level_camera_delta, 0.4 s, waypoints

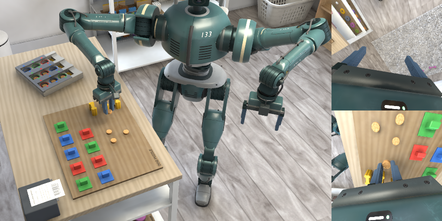R -214 1154 1264, 0 100 -1, -71 -1 -71, 23. L 358 1006 1041, 0 100 0, 97 0 -26, 110. Base. Camera 2092, 1 67 74, 100 -2 0

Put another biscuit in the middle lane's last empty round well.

R395500617501500500497 L500500500500500500500 B500500500
